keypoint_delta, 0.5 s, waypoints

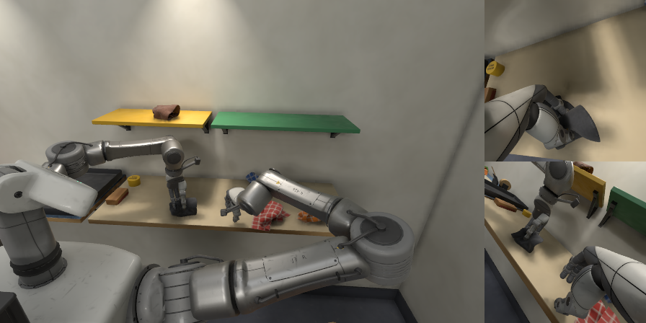R -26 553 743, -9 95 29, -30 -31 90, 38, tips 14 24 134, 25 78 136, 6 78 135, -11 79 131. L -228 588 829, 22 87 -45, 38 -50 -78, 10, tips 16 -35 135, 25 -61 136, 7 -61 136, -12 -55 132. Base. Camera 622, 1 42 91, 100 -2 0

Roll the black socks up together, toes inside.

R500500500499499504501501496t500501500i500500500m500500500 L509487479484525534469520566t499506499i499489499m500489499r500487499 B500500500
